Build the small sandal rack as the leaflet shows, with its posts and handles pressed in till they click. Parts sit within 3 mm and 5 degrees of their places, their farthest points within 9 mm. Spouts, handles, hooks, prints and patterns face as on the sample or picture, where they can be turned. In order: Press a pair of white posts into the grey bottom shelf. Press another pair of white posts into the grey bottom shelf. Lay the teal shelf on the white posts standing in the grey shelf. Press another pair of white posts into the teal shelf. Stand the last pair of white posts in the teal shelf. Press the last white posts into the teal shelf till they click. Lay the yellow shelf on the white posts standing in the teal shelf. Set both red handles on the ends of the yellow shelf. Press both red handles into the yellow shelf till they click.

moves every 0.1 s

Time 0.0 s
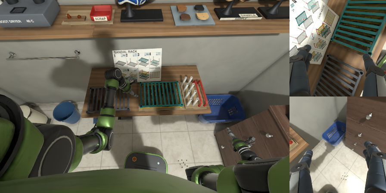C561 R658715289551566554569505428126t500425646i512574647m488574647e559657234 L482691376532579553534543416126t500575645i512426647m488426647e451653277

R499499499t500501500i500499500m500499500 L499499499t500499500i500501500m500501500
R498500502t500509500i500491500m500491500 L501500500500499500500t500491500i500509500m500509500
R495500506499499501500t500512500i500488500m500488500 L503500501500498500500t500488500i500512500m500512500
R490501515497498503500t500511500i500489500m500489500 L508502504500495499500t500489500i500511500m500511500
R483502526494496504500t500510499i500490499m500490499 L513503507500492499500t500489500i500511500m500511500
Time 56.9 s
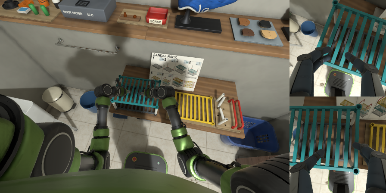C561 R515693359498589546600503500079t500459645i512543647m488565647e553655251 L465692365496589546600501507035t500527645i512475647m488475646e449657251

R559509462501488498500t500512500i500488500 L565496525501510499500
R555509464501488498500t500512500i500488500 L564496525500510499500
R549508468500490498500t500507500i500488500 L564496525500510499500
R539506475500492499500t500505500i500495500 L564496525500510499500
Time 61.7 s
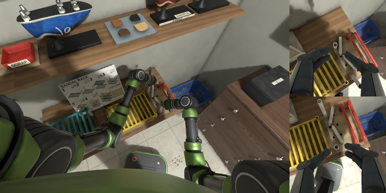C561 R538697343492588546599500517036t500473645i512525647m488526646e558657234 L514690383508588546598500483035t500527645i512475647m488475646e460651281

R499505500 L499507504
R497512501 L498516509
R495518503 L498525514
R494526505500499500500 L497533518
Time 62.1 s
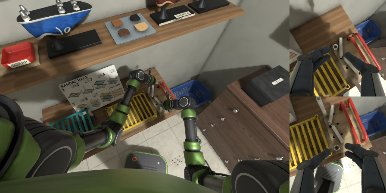C561 R537701344492588546599500517036t500473645i512525647m488526646e558657235 L514696387508588546598500483035t500527645i512475647m488475646e461651283

R494531507 L497539521500499500500
R495531505 L497541519
R496528503 L498540513
R498524500 L498534506
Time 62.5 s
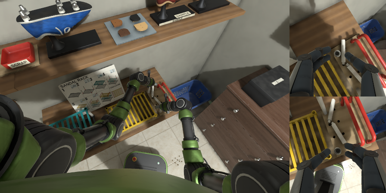C561 R536712346491588546598500518036t500473645i512525647m488526646e558656236 L513709393508588546599500483035t500527645i512475647m488475646e462648289

R499520499t500504500i500496500m500496500 L499528501t500496500i500504500m500503500
R500515499t500512500i500488500m500488500 L499521499t500488500i500512500m500511500
R500511499t500512500i500488500 L500516498
R500506499t500505499i500496499m500496499 L500509499t500498500i500501500m500504501
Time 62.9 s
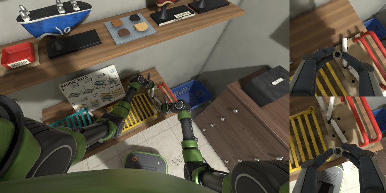C561 R536717346491588546598500518016t500483646i512516647m488516647e558656237 L513717393508588546599500483016t500517646i512484647m488483646e463647291

Rt500519491i500484494m500484494 L500504499t500488495i500509496m500509497
Rt500505498i500496499m500496499 Lt500474487i500521491m500520492
Rt500519492i500485495m500485495 Lt500462475i500532484m500531484
Rt500531481i500474487m500473487 Lt500462472i500533482m500534481
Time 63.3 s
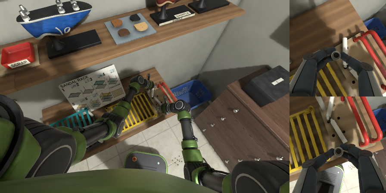C561 R536717346491588546598500518011t500486644i512513646m488514646e558656237 L513718393508588546599500483009t500512643i512487645m488485645e463647291

Rt500539471i500466480m500466480 L500498499t500463473
R499495499t500537474i500468482m500467482 L500494499t500465475
R499488500t500534477i500470483m500468483 L500487499t500465474i500533481
R499476500 L500475499m500534480
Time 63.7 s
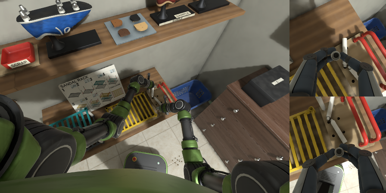C561 R536715346492588546598500518009t500488643i512513646m488514646e557656237 L513715393507588546599500483008t500511642i512487645m488485645e463647291

R500465499t500533478 L500464499
R500453499m500469483 L500452499
R500445499t500532479 L500444498
R501440500 L499439497
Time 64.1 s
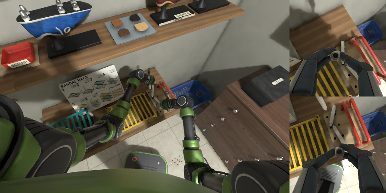C561 R536700346491588546598500518008t500488643i512512646m488514646e558656237 L513699393508588546599500483008t500511642i512487645m488485645e462648289

R504439502500501500500 L498439493
R512443509499505499500 L494443482499499501500
R521449516499508498500 L490450470499498502500
R527459521499511498500 L487461462499497502500t500465476m500535480
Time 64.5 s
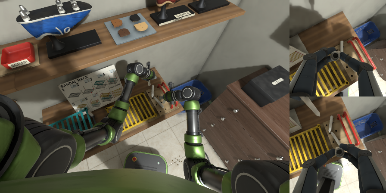C561 R540681349495589546599499512008t500488643i512512646m488514646e558656242 L511681387506589546599501485008t500511642i512487645m488485645e461649286

R529470521499511498500 L487471461499497502500
R524480517499509498500 L489482467
R517488512499507499500 L492489477
R509494506500504499500 L495494487499499501500
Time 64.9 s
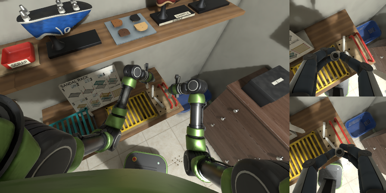C561 R548675355501589545600498502008t500488643i512512646m488514646e559655250 L507675377504589546599502487008t500511642i512487645m488485646e458652278

R504497502 L498497494
hold
hold
hold
hold
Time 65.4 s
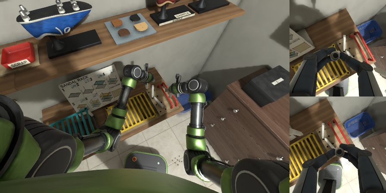C561 R549674356502589545600497501008t500488643i512512646m488514646e559655250 L507674376503589545599503487008t500511642i512487645m488485645e458653277

B497505507
B492514518
Rt500532480m500468482 Lt500466477i500534480m500535479 B486524531
B481533543
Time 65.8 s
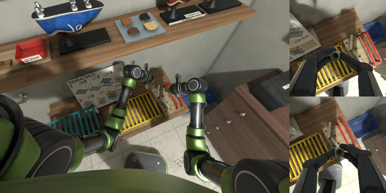C561 R547675355501589545600498501008t500488643i512512646m488514646e558655249 L505675376502589545599504487008t500511642i512487645m488485645e458653277

B476541553
B472547561
B468551568
B466554573
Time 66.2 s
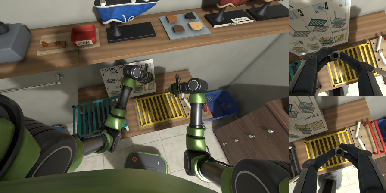C562 R549674355502589545600497501008t500488643i512512646m488514646e563655248 L507675375503589545599503487008t500511642i512487645m488485645e463653278

Rt500531481 B465555575
B465555574
B466553571
B469549566
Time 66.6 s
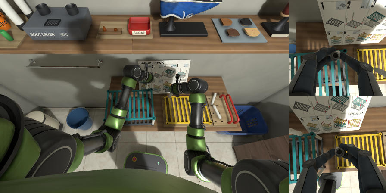C561 R549674355502589545600497501008t500488643i512512646m488514646e564655249 L507674376504589545599502487008t500511642i512487645m488485645e464653278

B473544560
B478538551
B483530539
B488520527
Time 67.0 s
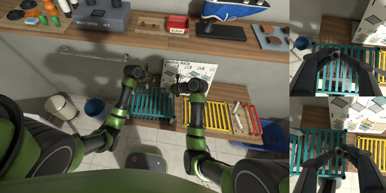C561 R550674356502589545600497501008t500488643i512512646m488514646e563655250 L508674377504589545599502487008t500511642i512487645m488485645e463653278

B493511515
hold
R503500500500500501500
hold
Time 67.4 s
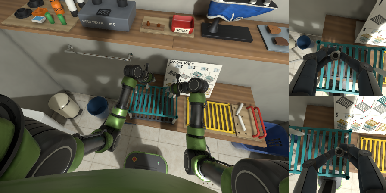C561 R549674356502589545600498501008t500488643i512512646m488514646e559655250 L507674377503589545599503487008t500511642i512487645m488485645e458652277

Lt500467478i500534479
hold
hold
Rt500530482i500470482
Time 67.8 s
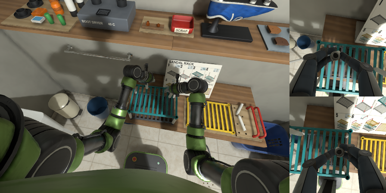C561 R549674356502589545600498501008t500488643i512512646m488514646e559655250 L507674376503589545599503487008t500511642i512487645m488485645e459653277

hold
R501500499
hold
hold
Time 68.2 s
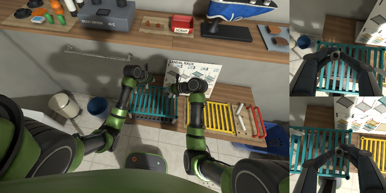C561 R549674356502589545600498501008t500488643i512512645m488514646e559655250 L507675376503589545599503487008t500511642i512487645m488485645e458653277

hold
Rt500531482i500469482m500467481
R501499500 L497499499t500467479m500536478
R504499503500502500500 L494500501
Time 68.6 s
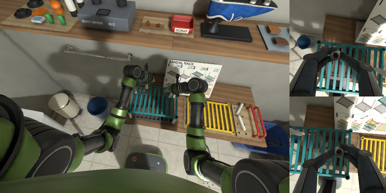C561 R549674356502589545600498501008t500488643i512512645m488514646e559655250 L507674376503589545599503487008t500511642i512487645m488485645e458653277

R510500508499504499500 L486500503500499501500
R516501513499507498500t500530483i500471483m500469482 L476501506499498503500
R523501519498510497500 L465501509499497504500
R530501525497512497500 L455502512499497505500
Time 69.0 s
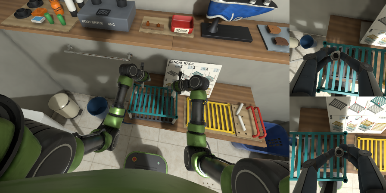C561 R555675361507590543600496492009t500487643i512512645m488514645e560654254 L498675379499590544599506489008t500511642i512487645m488485645e457652278

R532501528497513497500 L451502513499496505500
R531501526498512497500t500529484i500472484m500470483 L453502512498497504500
R525501520498510497500 L462502509499497504500
R517500514499507498500 L473501506499498503500
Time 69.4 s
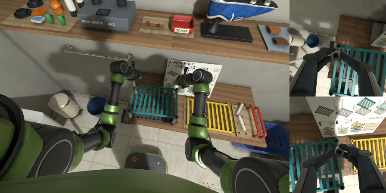C561 R565676369515591539598492480009t500487643i512512645m488514645e562652262 L483676383494590543599510493008t500511642i512487645m488485645e454652280

R511499508499505499500 L484500503
Rt500528485
L497499499
hold
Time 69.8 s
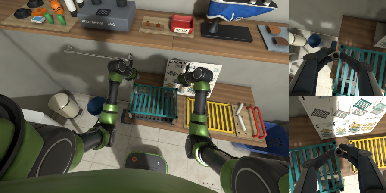C561 R567676371517591537597492477009t500487644i512512645m488514645e562651264 L480676384492590542599511493008t500511642i512487645m488485645e454652281

hold
R499501503i500473485m500471484 L502500503
R498502508501500501500 L505501507
R496503516t500527486i500474485m500472484 L508503514
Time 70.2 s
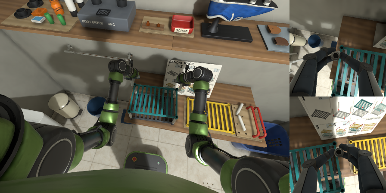C561 R567676373517591538597492476009t500487644i512512645m488514645e563651265 L481676386492590542599511494008t500511642i512487645m488485645e454651282

R495504521500500502500 L511505519500499499500
R496507519500500502500 L509506517
R497508513 L507508511t500467479i500535478
R498510505 L503509505
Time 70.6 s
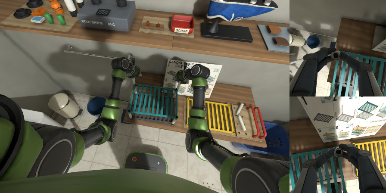C561 R566679378515591538597494476009t500487644i512512645m488513645e563649270 L484679391493590542599511494008t500511643i512487645m488485645e455650285

R499509501 L501509500
R500510498 L500510498
R500510498 L500510498
L500508499
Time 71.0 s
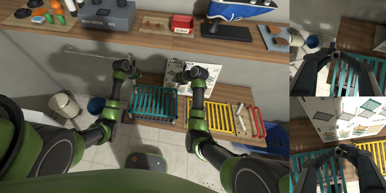C561 R566682379515591538597494476009t500487644i512512645m488513645e563649270 L484683391493590542599510494008t500511643i512487645m488486645e455650286

Lt500467480
R500502499
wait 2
R500506499 L500506499t500468481i500534479m500535478
R500511499 L500510499
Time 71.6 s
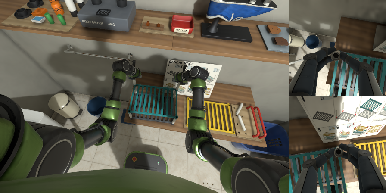C561 R566682379515591538597494476009t500487644i512512645m488513645e563649270 L485683392493590543599510494008t500512643i512487645m488486645e455650286

R500515499 L499515499
R500519499 L499518499
R500519499t500532479i500475487m500474487 L499518499t500464474i500531483m500532483
Rt500533478i500474486m500472486
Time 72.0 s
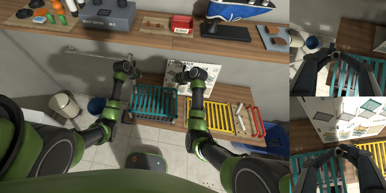C561 R566683381515590540597494476009t500487643i512512645m488514645e563649272 L485684394493589544599510495008t500511642i512487645m488486645e456650288

Rt500534477i500472485m500470485 Lt500464473i500532482m500532482
Rt500536474i500469482m500467482
R501517499t500536474i500468482m500466482
hold
R501516499t500520489i500483492m500481492 L498515499t500481490i500518493m500518493
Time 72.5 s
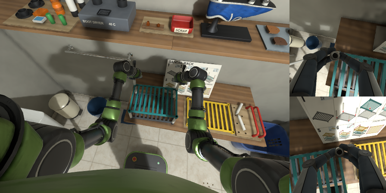C561 R566683381516590540597494476008t500489642i512512645m488515645e563649272 L485684394493589544599511495007t500510641i512487645m488484645e456650288

R501514499t500499500i500499500m500499500 L498512499t500500501i500501500m500501500
R501510499t500498500i500501500m500501500 L498507499t500502500i500499500m500499500
R501506499t500498501i500502500m500503501 L498503499t500503500i500498500m500498500
R500496499t500498500i500503499m500504500 L499493500t500502499i500497499m500497500
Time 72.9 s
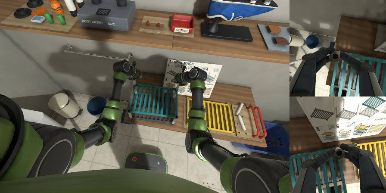C561 R566685379515591538597494477014t500485643i512515646m488517645e563649269 L485685391493591542599511494014t500514642i512484646m488482645e455650285

R500489497t500492501i500510500m500508501 L499485498t500507501i500491500m500493501
R499486496t500489502i500511501m500509501 L499482494t500511502i500491500m500492501
R499487496i500509501m500506501 L499482492t500512503i500493501m500494501
R499488497i500504501 L499479488t500507503
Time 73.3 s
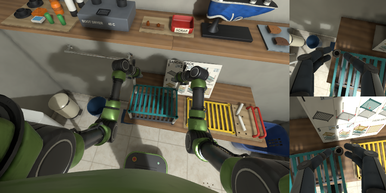C561 R566681379515591538597494476033t500475645i512525646m488525646e563649270 L484680390493590542599510494032t500525644i512476646m488475646e455650285

R499488496t500498501 L499473482
R499486493t500499501 L503471474499500500500t500501501i500499500
R498481488 L510473466497499499500
R496476481 L521485462495497498500i500499500
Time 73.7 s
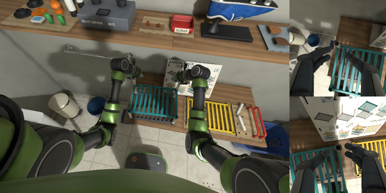C561 R565676376515591538597494476035t500474645i512525646m488525646e563650268 L486671381493591541599510495035t500526645i512475646m488475646e455651281

R495472476500500501500 L533503463493495497500
R495482474498502502500 L542519465491493497500
R496503477496505503500 L547528468490492497500
R498525482494507504500 L549532469490492497500
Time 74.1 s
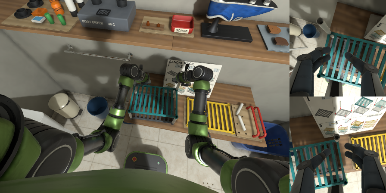C561 R564673369514593535596496473035t500474646i512525646m488525646e562651265 L500677370493595531600507502035t500526645i512475646m488475646e457653277

R499540487493508504500 L549533470490493496500
R500545491493508504500 L548533470490493496500
R501546492493508504500 L547532469490493496500
R501541493494507504500 L544530470491493496500
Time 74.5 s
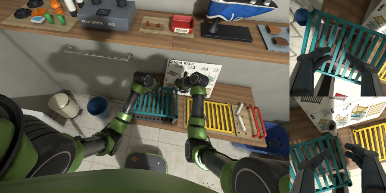C561 R564688365512596526594498465035t500474646i512525646m488525646e561652261 L516688359495598519599504510035t500526645i512475646m488475646e460653274

R501534494495506503500 L539526474492494497500
R500526496497505502500 L531521479493495497500
R500518497 L522514486
R500511498499502501500 L513509491497498498500
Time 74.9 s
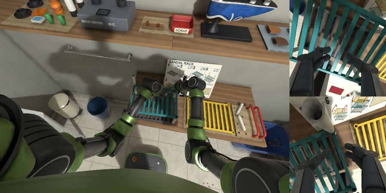C561 R564696364511597522592499460035t500474646i512525646m488525646e561653260 L526695353496599511599502515035t500526645i512475646m488475646e462653273

L506504495499499499500
hold
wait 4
L499499500
hold
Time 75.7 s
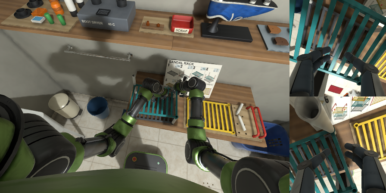C561 R564697364510597522591499459035t500474646i512525646m488525646e561653260 L527696352497599511599502516035t500526645i512475646m488475646e463653273

hold
hold
L499500499
B501496499
B503489497
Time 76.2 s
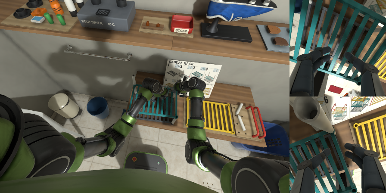C561 R565697364511597522591499459035t500474646i512525646m488525646e562653260 L528696352497599511599501516035t500526645i512475646m488475646e463653273

B505481494
R503500499 B506474492
B508466490
B509459488
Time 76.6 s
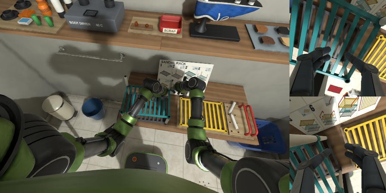C561 R565697364511597521591499459035t500474646i512525646m488525646e560653260 L528696352497599510599501516035t500526645i512475646m488475646e462653272

B511454486
B512449485
B513444484
L500499499 B513440482
